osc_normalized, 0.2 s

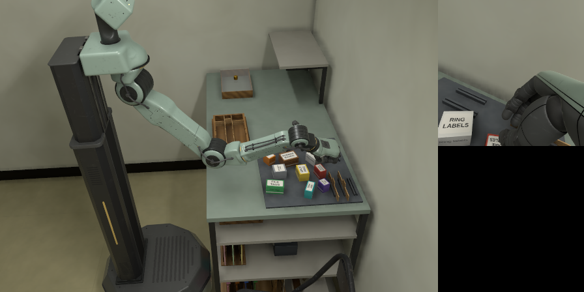R 812 -63 106, 8 34 -94, 100 0 9, 16, tips 20 39 149, 30 74 150, 8 74 150, -14 48 80. Base. Camera 359 -1313 1178, 1 79 -61, 100 -5 -5

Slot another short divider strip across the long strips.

[0.148, -0.211, -0.009, 0.088, -0.047, -0.003, 0.72, 0.000, 0.000, 0.000, 0.000, 0.000, 0.000, 0.000, 0.000, 0.000, 0.000, 0.000, 0.000, 0.000, 0.000, 0.000]
